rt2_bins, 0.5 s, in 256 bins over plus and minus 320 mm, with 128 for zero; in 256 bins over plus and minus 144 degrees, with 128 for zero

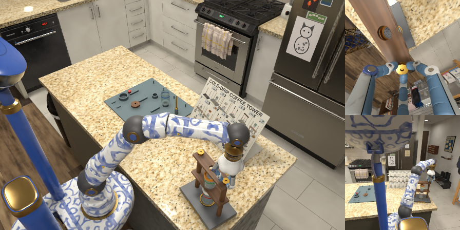R 428 -370 288, 0 1 -100, 42 -91 -1, 21, tips 0 -19 146, 15 9 146, -14 11 146. Base. Camera -106 -675 1163, 48 55 -68, 75 -66 0

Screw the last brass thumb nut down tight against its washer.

0 128 128 128 128 128 74 244 128 128 128 128 128 128 128 128 128 128 128 128
